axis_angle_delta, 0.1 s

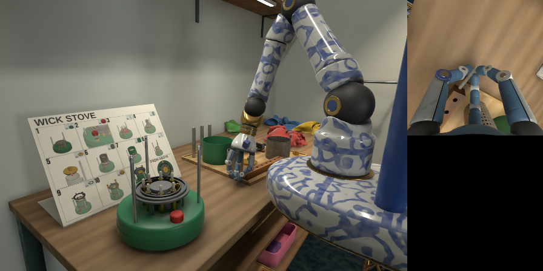R 370 10 37, 5 36 -93, 100 1 5, 8, tips 0 -14 148, 9 6 146, -10 5 147. Base. Camera -51 717 394, 60 -76 -25, -78 -63 1

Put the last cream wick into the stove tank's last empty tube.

position: 0.5 -0.2 0.6; rotation: 0.89 0.00 -0.45 10.0; gripper: 0.5; thumb: 0.0 0.1 -0.1; index: 0.0 -0.2 0.0; middle: 0.1 -0.3 -0.1
base: 0.0 0.0 0.0
